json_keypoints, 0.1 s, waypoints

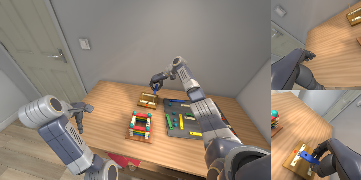R 649 -308 151, 0 0 -100, 51 86 0, 13, tips 15 32 124, 24 60 124, 6 60 125, -10 43 56, -22 41 51. L 456 143 204, 0 0 -100, -99 12 0, 96, tips 15 12 123, 21 -106 124, 4 -106 125, -13 -107 122, -28 -104 102. Base. Camera 117 -22 626, 75 -19 -64, -24 -97 0
{"right": {"points": [649.2, -307.4, 271.5, 641.1, -321.9, 151.5, 657.7, -293.6, 151.4], "thumb": [14.6, 32.0, 123.5], "index": [23.8, 60.0, 124.5], "middle": [5.9, 59.7, 124.8], "ring": [-9.8, 43.2, 55.9], "little": [-21.9, 41.4, 50.8]}, "left": {"points": [456.0, 142.3, 323.6, 398.3, 149.6, 203.7, 513.5, 135.9, 203.6], "thumb": [15.1, 12.0, 123.1], "index": [21.1, -105.7, 124.2], "middle": [4.0, -106.2, 125.3], "ring": [-12.5, -106.9, 121.5], "little": [-28.1, -104.4, 102.2]}, "base": [0.0, 0.0, 0.000]}

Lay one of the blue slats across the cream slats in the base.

{"right": {"points": [650.4, -307.4, 254.8, 645.0, -316.6, 134.8, 655.7, -298.9, 134.8], "thumb": [15.2, 49.1, 117.6], "index": [22.5, 52.1, 121.7], "middle": [5.2, 50.6, 120.8], "ring": [-10.0, 42.6, 55.7], "little": [-21.6, 41.4, 50.7]}, "left": {"points": [455.8, 142.5, 323.4, 398.2, 149.8, 203.5, 513.4, 136.0, 203.4]}, "base": [-0.4, -0.5, 0.000]}
